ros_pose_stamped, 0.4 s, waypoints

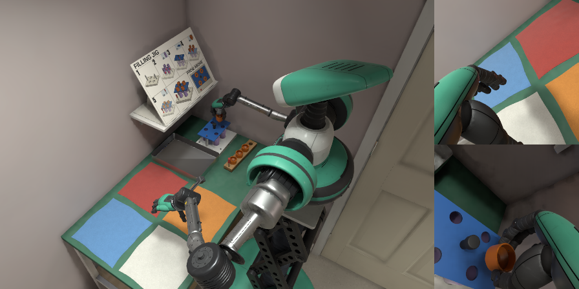R 550 -385 156, -3 -21 -98, 99 -11 -1, 33, tips 15 21 124, 24 69 125, 6 69 125, -10 43 56, -22 42 51. L 378 277 204, 0 0 -100, -100 0 0, 96, tips 15 12 123, 21 -106 124, 4 -106 125, -13 -107 122, -28 -104 102. Base. Camera -124 797 1273, 36 -62 -70, -86 -51 1
right_pose: {position: {x: 0.5502, y: -0.3850, z: 0.1560}, orientation: {x: 0.742, y: 0.662, z: -0.083, w: 0.068}}
right_gripper: {position: 0.0331}
right_thumb: {thumb_x: 0.0150, thumb_y: 0.0210, thumb_z: 0.1241}
right_index: {index_x: 0.0237, index_y: 0.0694, index_z: 0.1252}
right_middle: {middle_x: 0.0061, middle_y: 0.0689, middle_z: 0.1250}
right_ring: {ring_x: -0.0101, ring_y: 0.0432, ring_z: 0.0557}
right_little: {little_x: -0.0218, little_y: 0.0415, little_z: 0.0512}
left_pose: {position: {x: 0.3783, y: 0.2768, z: 0.2037}, orientation: {x: 0.707, y: -0.707, z: 0.000, w: 0.003}}
left_gripper: {position: 0.0960}
left_thumb: {thumb_x: 0.0150, thumb_y: 0.0120, thumb_z: 0.1231}
left_index: {index_x: 0.0211, index_y: -0.1056, index_z: 0.1242}
left_middle: {middle_x: 0.0040, middle_y: -0.1062, middle_z: 0.1253}
left_ring: {ring_x: -0.0126, ring_y: -0.1069, ring_z: 0.1215}
left_little: {little_x: -0.0281, little_y: -0.1044, little_z: 0.1022}
base: {forward: 0.0000, left: 0.0000, turn_left: 0.000}

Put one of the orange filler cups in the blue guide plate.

right_pose: {position: {x: 0.5893, y: -0.3824, z: 0.1465}, orientation: {x: 0.742, y: 0.662, z: -0.081, w: 0.070}}
right_gripper: {position: 0.0183}
right_thumb: {thumb_x: 0.0159, thumb_y: 0.0340, thumb_z: 0.1215}
right_index: {index_x: 0.0227, index_y: 0.0615, index_z: 0.1233}
right_middle: {middle_x: 0.0061, middle_y: 0.0631, middle_z: 0.1232}
right_ring: {ring_x: -0.0102, ring_y: 0.0435, ring_z: 0.0555}
right_little: {little_x: -0.0211, little_y: 0.0406, little_z: 0.0520}
base: {forward: 0.0002, left: -0.0002, turn_left: 0.000}
